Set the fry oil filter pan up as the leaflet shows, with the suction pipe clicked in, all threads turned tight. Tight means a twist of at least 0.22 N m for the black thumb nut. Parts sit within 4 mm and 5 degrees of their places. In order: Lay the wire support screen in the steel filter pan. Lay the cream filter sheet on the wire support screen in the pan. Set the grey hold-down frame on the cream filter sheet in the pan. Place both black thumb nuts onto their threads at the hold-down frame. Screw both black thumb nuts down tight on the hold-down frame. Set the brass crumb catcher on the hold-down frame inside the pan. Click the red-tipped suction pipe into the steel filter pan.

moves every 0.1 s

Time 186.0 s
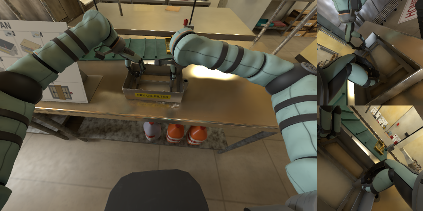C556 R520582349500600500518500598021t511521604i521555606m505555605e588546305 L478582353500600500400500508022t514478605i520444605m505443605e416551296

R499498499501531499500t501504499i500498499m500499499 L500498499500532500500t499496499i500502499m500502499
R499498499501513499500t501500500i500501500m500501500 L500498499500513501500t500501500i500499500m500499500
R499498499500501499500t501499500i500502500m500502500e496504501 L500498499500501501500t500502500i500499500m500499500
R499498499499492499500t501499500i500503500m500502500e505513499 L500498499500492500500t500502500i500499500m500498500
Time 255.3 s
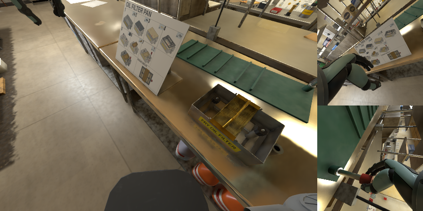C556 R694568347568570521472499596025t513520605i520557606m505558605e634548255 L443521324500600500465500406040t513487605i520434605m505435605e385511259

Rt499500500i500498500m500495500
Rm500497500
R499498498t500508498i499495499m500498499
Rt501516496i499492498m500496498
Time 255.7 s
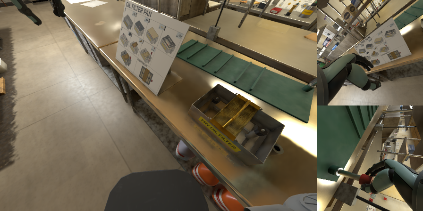C556 R694568347568570521472499596023t513520605i520555606m505555606e634548255 L443521324500600500465500406040t513487605i520434605m505435605e385511259

Rt502520494i498490497m500494497
Rt502518495
Rt502518495i498489497m499493497
hold
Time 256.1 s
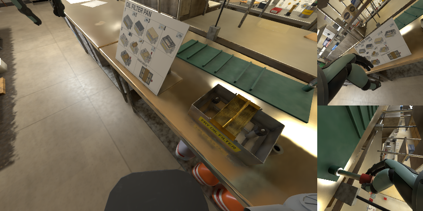C556 R694568347568570521472499596020t513522605i520555606m505555605e634548255 L443521324500600500465500406040t513487605i520434605m505435605e385511259

R499494498
R499490498
R498485498
R497483498
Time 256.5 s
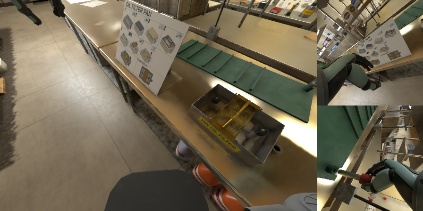C556 R694564347568570521471499596020t513522605i520555606m505555605e634546255 L443521324500600500465500406040t513487605i520434605m505435605e385511259

R495484499
R490488500500499500500
R481492502500498500500
R472495503501498500500
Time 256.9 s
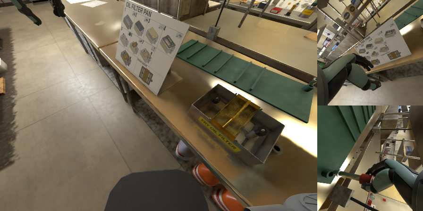C556 R688561348568570522470499595020t513522605i520555606m505554605e634544254 L443521324500600500465500406040t513487605i520434605m505435605e385511259

R467495503501497500500
R467497503500497500500
R472498503500498500500e500490495
R480498501500498501500e500492499
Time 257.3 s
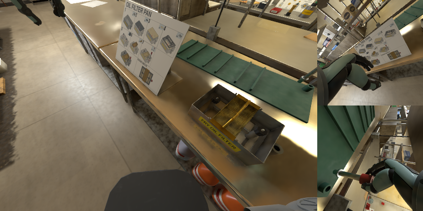C555 R675560351567570525467499594020t513522605i520555606m505554605e635539249 L443521324500600500465500406040t513487605i520434605m505435605e385511259

R489498499
hold
hold
hold
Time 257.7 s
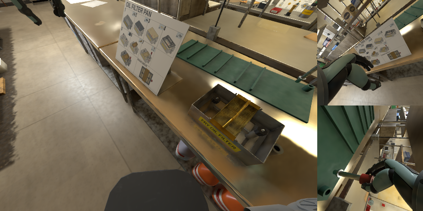C556 R674560351566571525466498594020t513522605i520555606m505554605e635537248 L443521324500600500465500406040t513487605i520434605m505435605e385511259

hold
hold
R499497498
R499497497
hold
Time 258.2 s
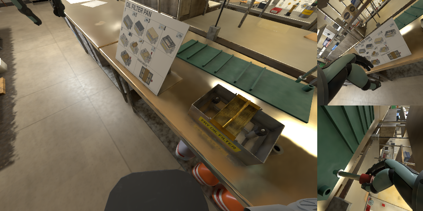C556 R674560351566571525466498594020t513522605i520555606m505554605e635537248 L443521324500600500465500406040t513487605i520434605m505435605e385511259

hold
hold
B499502499
B495508497
